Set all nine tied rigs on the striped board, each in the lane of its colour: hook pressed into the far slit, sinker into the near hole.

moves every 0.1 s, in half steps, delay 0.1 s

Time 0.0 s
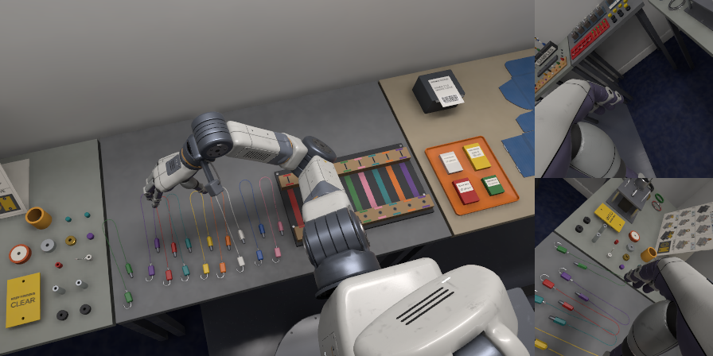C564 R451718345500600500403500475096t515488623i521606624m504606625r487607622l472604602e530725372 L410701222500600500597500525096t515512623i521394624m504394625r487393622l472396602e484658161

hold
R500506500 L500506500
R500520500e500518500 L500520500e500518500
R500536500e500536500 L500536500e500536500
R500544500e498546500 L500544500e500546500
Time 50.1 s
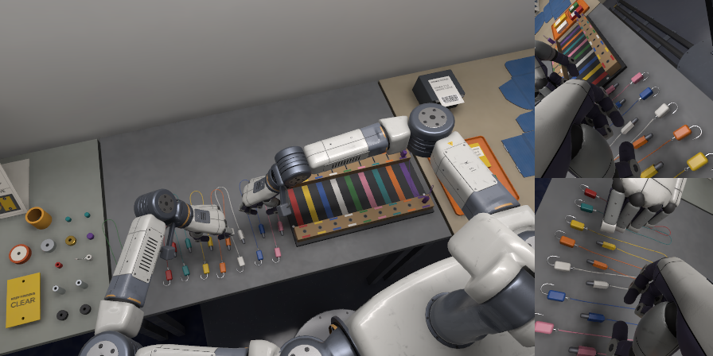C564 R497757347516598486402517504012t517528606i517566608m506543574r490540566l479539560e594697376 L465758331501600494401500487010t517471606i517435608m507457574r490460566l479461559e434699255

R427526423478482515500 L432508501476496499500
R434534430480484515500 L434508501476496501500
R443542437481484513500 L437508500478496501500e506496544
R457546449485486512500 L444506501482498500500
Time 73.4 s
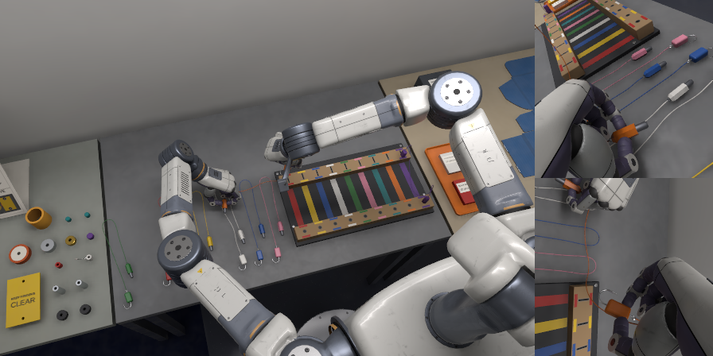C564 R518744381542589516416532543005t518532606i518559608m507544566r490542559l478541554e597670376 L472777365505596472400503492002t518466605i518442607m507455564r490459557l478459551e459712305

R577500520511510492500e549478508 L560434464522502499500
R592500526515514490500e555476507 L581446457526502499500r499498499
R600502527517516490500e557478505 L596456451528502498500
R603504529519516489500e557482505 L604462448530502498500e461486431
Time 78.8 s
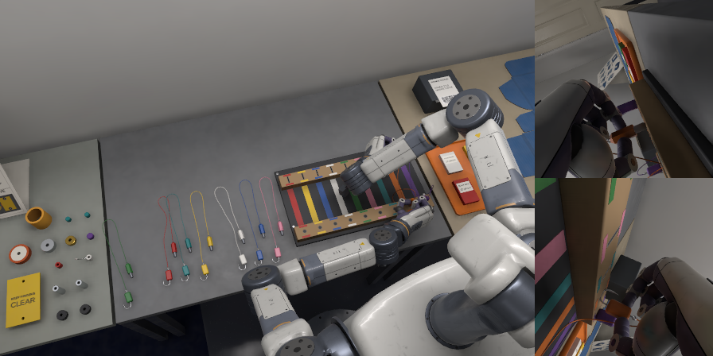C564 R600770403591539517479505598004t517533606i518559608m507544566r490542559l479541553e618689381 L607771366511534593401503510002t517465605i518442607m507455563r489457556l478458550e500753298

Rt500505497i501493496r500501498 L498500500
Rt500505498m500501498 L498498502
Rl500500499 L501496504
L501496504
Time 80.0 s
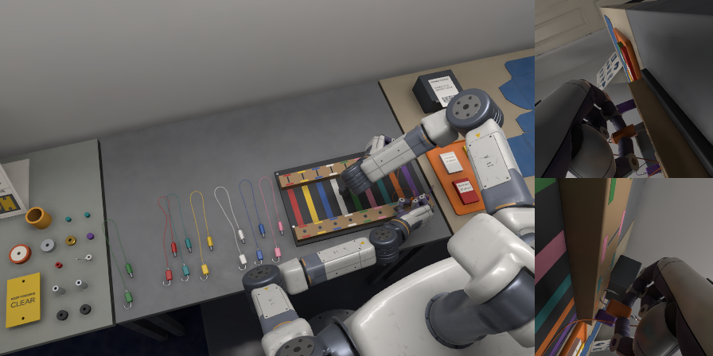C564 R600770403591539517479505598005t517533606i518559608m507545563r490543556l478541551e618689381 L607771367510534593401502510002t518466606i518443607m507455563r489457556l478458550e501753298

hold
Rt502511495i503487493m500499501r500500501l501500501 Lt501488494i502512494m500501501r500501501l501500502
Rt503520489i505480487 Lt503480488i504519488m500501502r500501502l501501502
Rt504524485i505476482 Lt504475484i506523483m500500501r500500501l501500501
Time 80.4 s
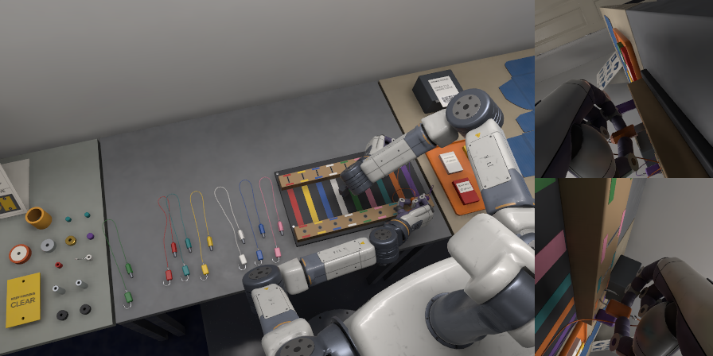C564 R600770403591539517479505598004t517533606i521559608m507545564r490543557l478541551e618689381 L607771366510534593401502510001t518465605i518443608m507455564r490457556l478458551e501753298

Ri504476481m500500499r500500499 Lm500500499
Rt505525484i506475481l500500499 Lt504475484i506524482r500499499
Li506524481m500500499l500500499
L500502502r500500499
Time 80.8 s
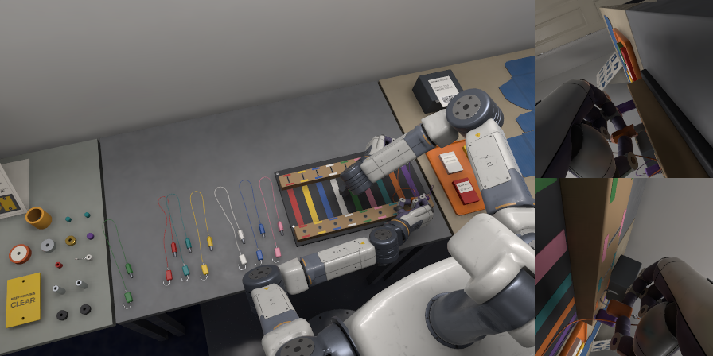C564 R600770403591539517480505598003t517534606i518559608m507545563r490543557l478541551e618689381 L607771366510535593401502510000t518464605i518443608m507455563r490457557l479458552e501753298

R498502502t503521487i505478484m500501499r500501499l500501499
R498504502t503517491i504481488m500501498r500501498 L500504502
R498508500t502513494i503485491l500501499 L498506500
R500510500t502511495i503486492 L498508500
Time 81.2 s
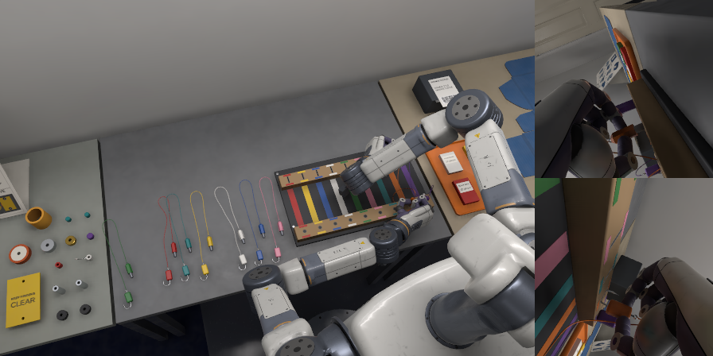C564 R600770403591539517480505598003t517534606i518559608m507546562r490543555l478542550e618690380 L607771367511534593401502510000t518464606i518443608m507455563r490457556l478458551e501753298

R500514500m500500501 L498510500
R502518502t503514493i503484490r499500501l501499501 L498514500
R502522502t504517491i504482488 L498516500
R502526502t505519489i505480485 L496516503
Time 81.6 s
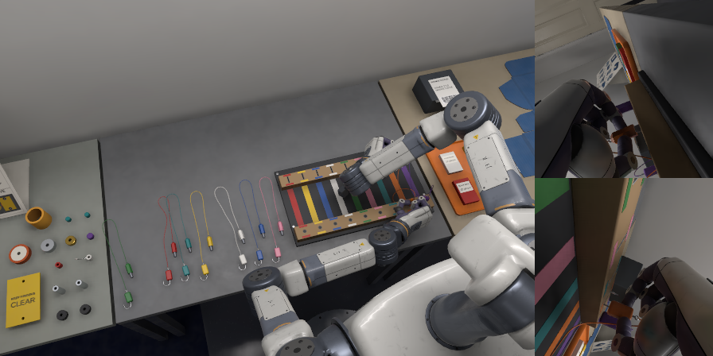C564 R600772403591539517480504598003t515534606i519559608m507546562r490543555l478542550e618691380 L607772366511534593401503510000t518464606i518443608m507455563r490457556l478458551e501753297

R502528502t505522487i504478485 L496518503
R504530501t506524485i505476483 L494520503
R502526500t507525484i506476482 L494522503
R504524499 L494524503
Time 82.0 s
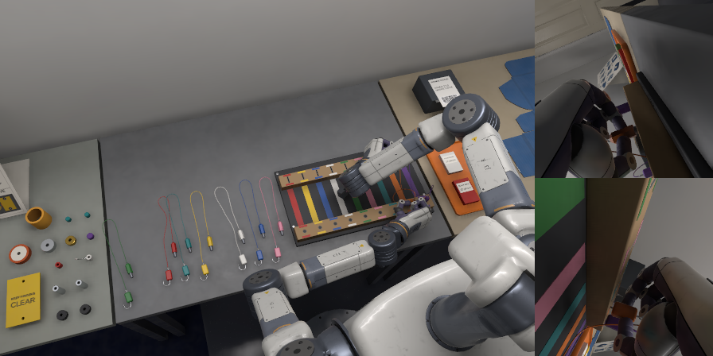C564 R600774403590539517480504598003t514535605i518559608m507546562r489543556l478542551e617693380 L607773366511533594401503511000t516463605i518443609m507455563r490457556l478458551e501754296

R504520497 L494524503
L492522503
R506520497 L492522503
L492524503
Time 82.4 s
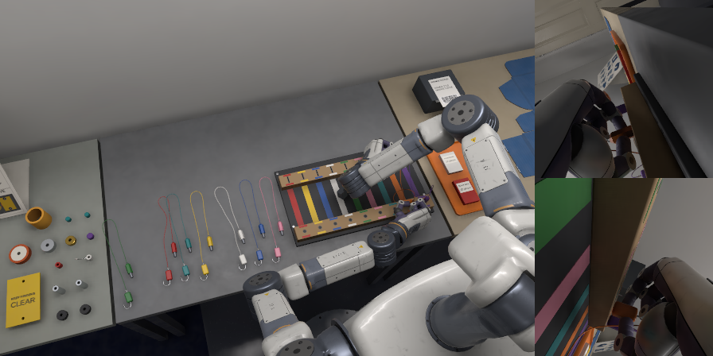C564 R599774403590539518480503598002t513535605i518559608m507546562r489543556l478542551e617693380 L607774366511533594401503511000t516463605i518442609m507455563r490457556l478458551e501755295

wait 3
R504516497t504513493i503486492 L492520503t502487492i503514491
R504514497t500500501i500499500e492502499 L492518503t501500500i500501500
R506508497t500498500i500501500 L494514503t500502500i500498500
R506502497t501495501i500503500 L495506505t501505501i500497500
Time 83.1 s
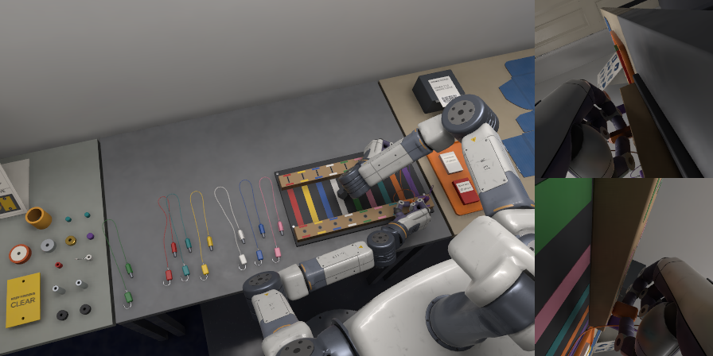C564 R599775403590540517480504598003t513535605i518560608m507546562r489543556l478542551e617693380 L607775366511534593401503511000t515463605i518441609m507455563r490457556l478458551e501755295

R504494499t501493500i499505499m500499503r500499502l500499501 L497496504t500508501i499494499m500501503r500501502l500501501
R500488498t503494500m500498507r500498505l501497503 L496488499t501505501i499495499m500500506r500500504l501503503
R490482497t503498501i499503500m500498507r500499504l501498505 L497484490i500496498m500500506r500501504l501502505
R483478496t503500501i500501500m500499507r501497504 L498478482i500500499m500500506
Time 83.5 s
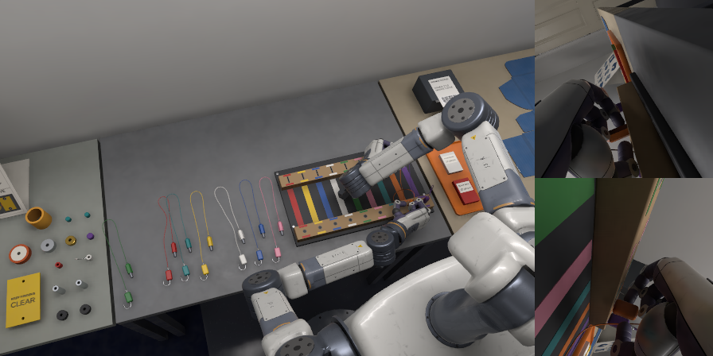C564 R600774403590539517479505598012t514528605i517566608m507544566r490542558l478540552e617692380 L606775366510535593401502510009t516470606i517435609m507456566r490458558l478460552e500754295

R477470497498498500500m500500505r501498504l500500502 L495466476498500498500m500501505r500503504l500500502
R477460495494496503500i500499500l500501503 L488452473496498499500r500501504l500499503e476484517
R479448495491492505500m500500502r500500502 L476440473490498499500i500501500m499500502r500501504l500500504e465472527
R481440494487490508500r500500502l500500502 L462434473486498500500l500500502e457466528
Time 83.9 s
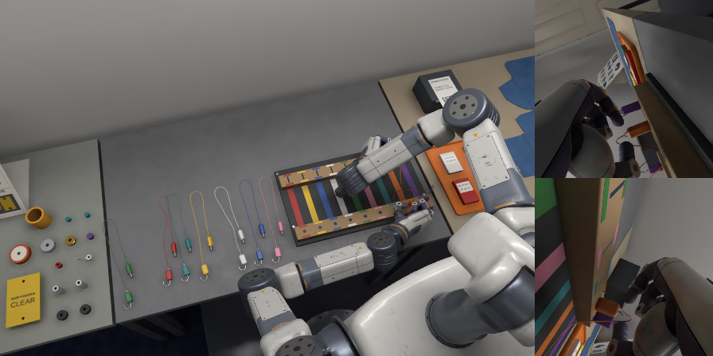C564 R596768402590540518478507597012t517528606i517567608m507543573r491540563l478539556e616688381 L605768362510536593401503510009t517470606i517435608m507457573r490460563l478461557e497753296

R481432492483486510500l500500501e532436498 L445428469482496500500m500500501l500500501e443460524
R477430491481484513500e538434495 L433430467480496501500r500500501
R479436493483484512500r500501501l501499501e537442493 L433436469480496499500l501500501
R481446494485488510500 L442446473484496498500
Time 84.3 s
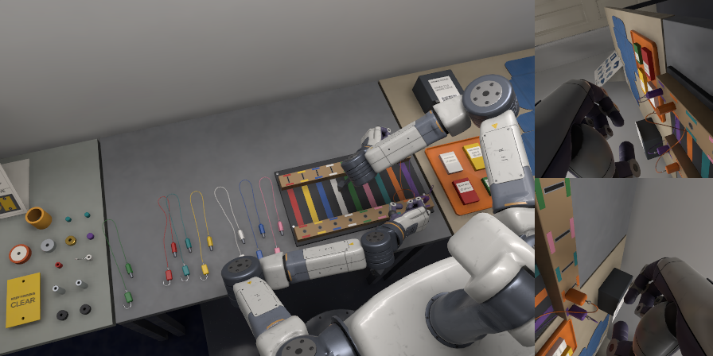C564 R592755401585548521468515594012t517528606i517566608m507543574r491540565l478540559e623676380 L595755355509546588400504507009t517470606i518435608m506457574r490460566l478461559e487745302

R487462496489492508500 L457462479488498500500
R490474497493494505500 L470476488492498501500
R496488499 L485488494
hold
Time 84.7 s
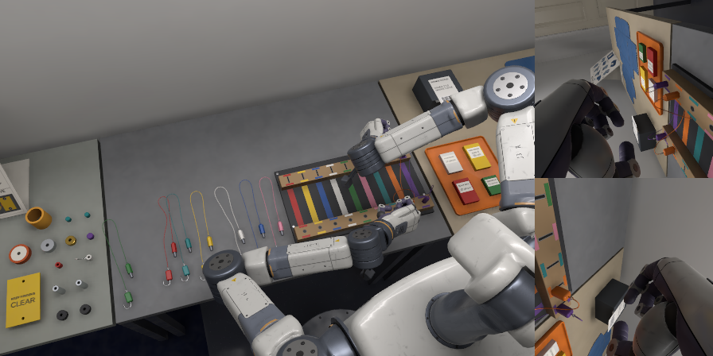C564 R588747400581555523461520590012t517528606i517566608m507543574r491540566l479539559e628670379 L585747350508554584400505506009t517470606i518435608m506457574r490460566l479461560e478738302

hold
hold
B501504500
B502515500
B505530501
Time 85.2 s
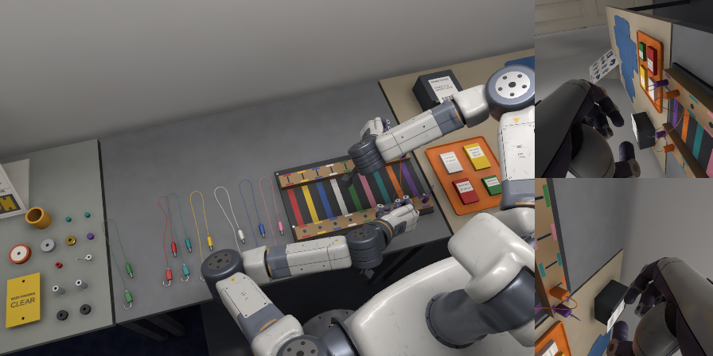C564 R588746400580555523460521590012t517528606i517566608m507543574r491540566l479539559e628669379 L584746350507554584400505505009t517470606i518435608m506457574r490460566l479461560e478738302

B508544501
B509553501
B510555501
B509550501
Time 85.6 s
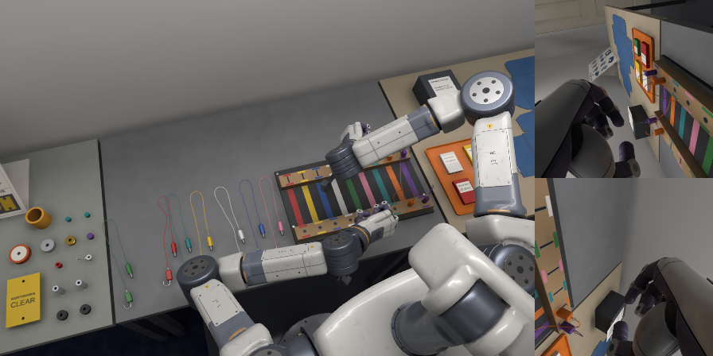C564 R571746395580555523460521589012t517528606i517566608m507543574r491540566l479539559e611669374 L567746346507554584400505505009t517470606i518435608m506457574r490460566l479461560e461738298

B507542501
B505529501
B503513501
hold
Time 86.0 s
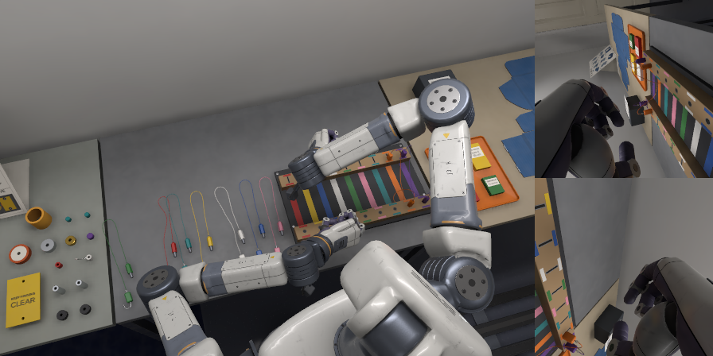C564 R551746390581554523460521589012t517528606i517566608m507543574r491540566l479539559e592669370 L548746341507554584400506504009t517470606i518435608m506457574r490460566l479461560e442738293

hold
hold
hold
hold
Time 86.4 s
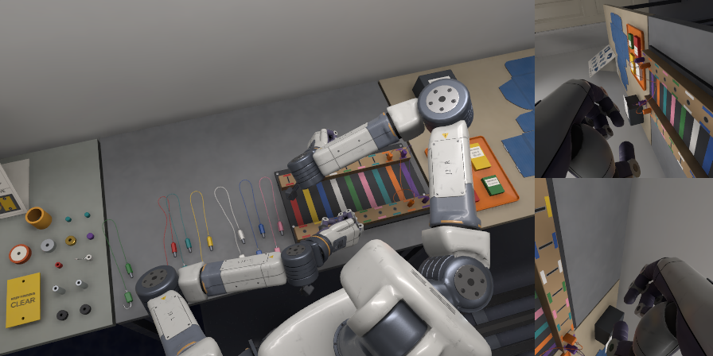C564 R552746391580555523460521589012t517528606i517566608m507543574r491540566l479539559e592669370 L549746341506554584400505504009t517470606i518435608m506457574r490460566l479461560e442738293

hold
hold
hold
hold
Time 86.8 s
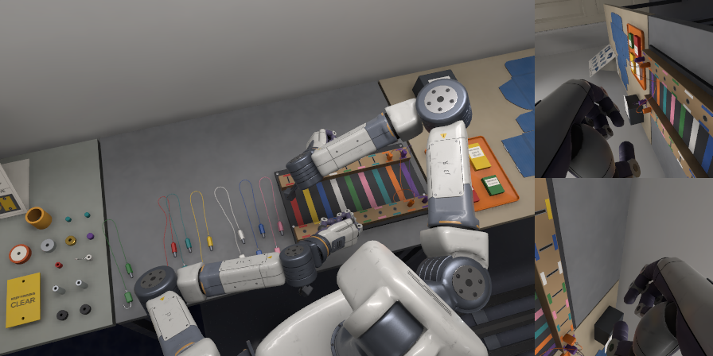C564 R551746391580555523460521589012t517528606i517566608m507543574r491540566l479539559e591669370 L548746341506554584400505504009t517470606i518435608m506457574r490460566l479461560e442738293

hold
R494500499498498502500 L486500500498500500500
R488500498494496503500 L471502498494498499500
R479498495491490505500 L447502497490496499500
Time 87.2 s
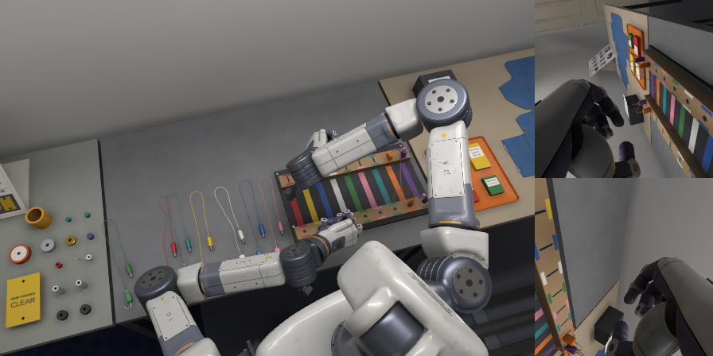C564 R551746390580555524459521589012t517528606i517566608m507543574r491540566l479539559e591669370 L547746341506555583400505504009t517470606i518435608m506457574r490460566l479461560e441738292

R469498494485486508500 L427504494484496498500
R460496491481484511500 L404504495480496499500
R452496490480482513500 L392506494477494497500
R448498491478480515500 L388506493477494497500
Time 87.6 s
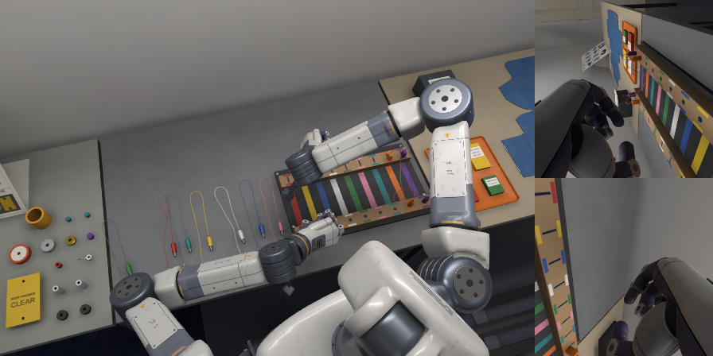C564 R545746389575561524451527583012t517528606i517566608m507543574r491540566l479539559e592669370 L533747340505563578400507501009t517470606i518435608m506457574r490460566l479461560e428732286

R446498491478480515500 L388506491475494497500
R446498489478480513500e500498500 L390504492476494499500
R442498490478480513500e496496501 L390506494476494499500
R438498490478480515500e492502501 L392506494475494497500
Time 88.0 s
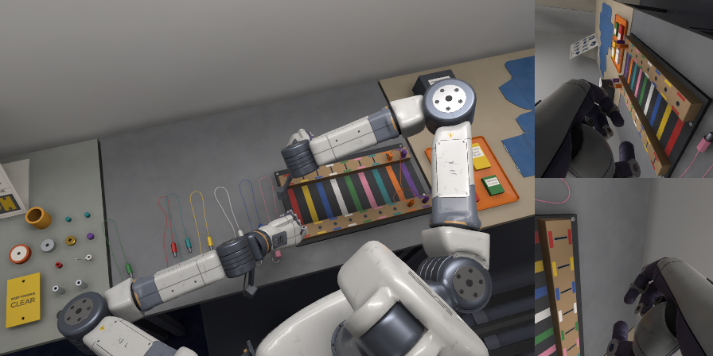C564 R534746387565572524437533571012t517528606i517566608m507543574r491540566l479539559e593669370 L511749338503575567400508496009t517470606i518435608m506457574r490460566l479461560e411718273

R434498489478480515500e486504502 L392506494473494497500
R432498487478480515500 L396506494473494497500
R430498487478480513500 L400508495475494497500
R426498488478480513500 L402510495475494497500
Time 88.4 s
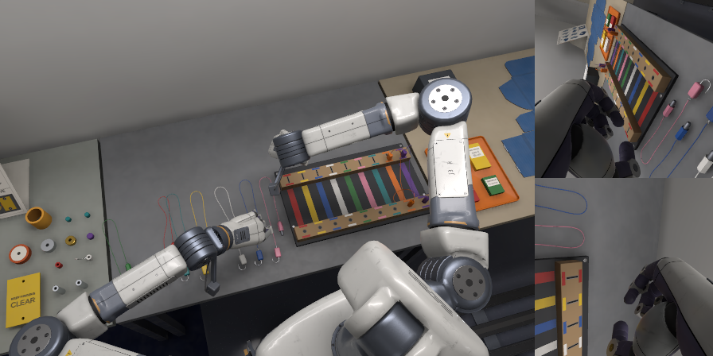C564 R520746385555581521425536555012t517528606i517566608m507543574r491540566l479539559e590669370 L489750336502585553401508490009t517470606i518435608m506457574r490460566l479461560e401703259

R422498486478480515500 L404510495473494497500
R421500482478480515500 L409510496473494497500
R422504476478480515500e464518503 L413510495476494499500
R427508465478480515500e462518501 L417512495476494499500
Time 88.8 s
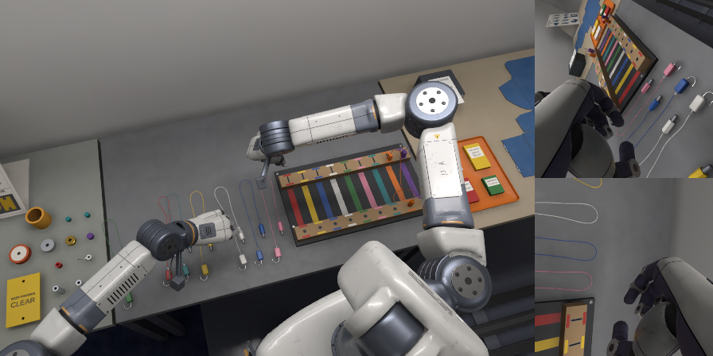C564 R504746381544588514415536538012t517528606i517566608m507543574r491540566l479539559e584673371 L470752334502593538402508485009t517470606i518435608m506457574r490460566l479461560e398698249

R431512453478480515500 L421512496475494497500
R436518440478480513500 L423510498475494497500
R437520434478480513500 L427508498475494497500
R438522426478480515500 L429510497476494499500e499490506
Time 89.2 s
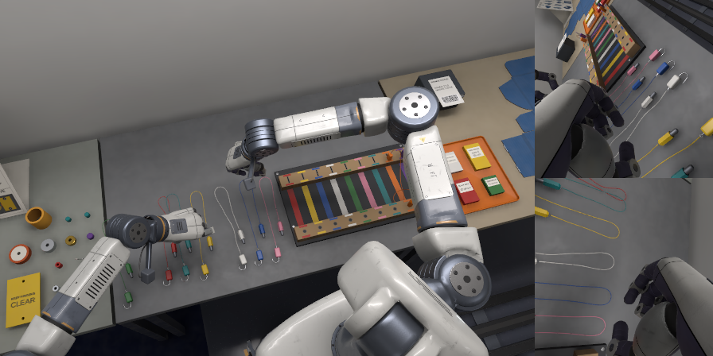C564 R490748372534594505408533520012t517528606i517566608m507543574r491540566l479539559e576678371 L453755333502597522402507479009t517470606i518435608m506457574r490460566l479461560e398697246

R439524423478480515500 L433510497476494499500
R437526422478480515500e459538493 L437508498476494499500
R435526422478480513500 L441508498475494497500
R433526420478480513500 L443508499475494497500
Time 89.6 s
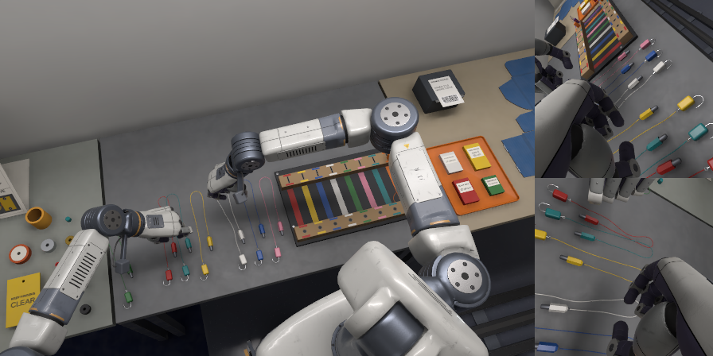C564 R477753356525597495403525502012t517528606i517566608m507543574r491540566l479539559e568686370 L440757332503600505403504474009t517470606i518435608m506457574r490460566l479461560e398695248

R432528416478480515500 L443510499474494499500
R433528418478480515500 L447508499476494499500
R435530420478480515500e448556475 L451508498476494499500
R440536425478480513500e452560470 L453508498476494499500
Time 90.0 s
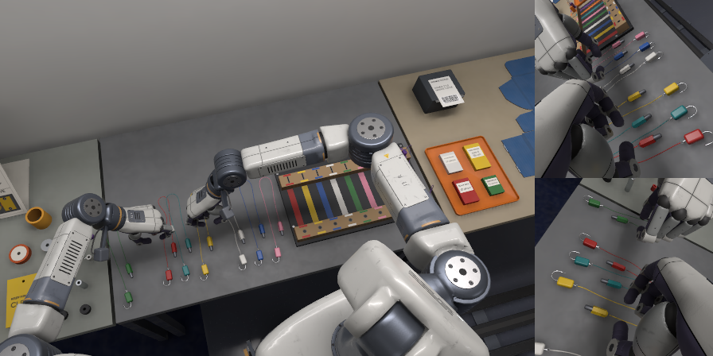C564 R463758340517597483402515485012t517528606i517566608m507543574r491540566l479539559e558696367 L428758331505599488405501470009t517470606i518435608m506457574r490460566l479461560e398696253

R447544434480482513500e457562467 L456506500478496499500
R461548449483486510500 L460506501482496498500
R473546463487490508500 L468506500486496500500
R485538476491494505500 L476504499
